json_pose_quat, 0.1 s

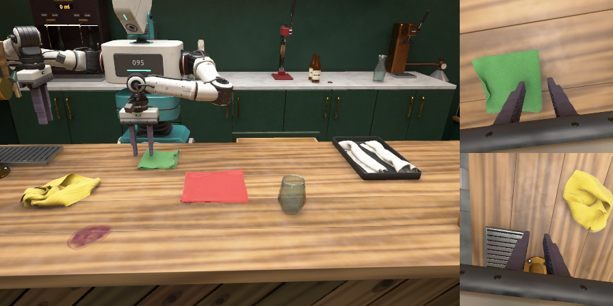R 516 -220 1111, 0 0 -100, 100 7 0, 29. L 431 69 957, 0 0 -100, 7 -100 0, 46. Base. Camera 1569 420 1463, -91 -2 -40, -3 100 1
{"right": {"position": [0.516, -0.220, 1.111], "rotation": [0.001, -0.680, -0.733, 0.001], "gripper": 0.029}, "left": {"position": [0.431, 0.069, 0.957], "rotation": [0.001, 0.999, 0.034, 0.000], "gripper": 0.046}, "base": [0.000, 0.000, 0.000]}

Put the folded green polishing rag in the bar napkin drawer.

{"right": {"position": [0.517, -0.220, 1.111]}, "left": {"position": [0.431, 0.068, 0.947], "rotation": [0.002, 0.999, 0.034, 0.001]}}
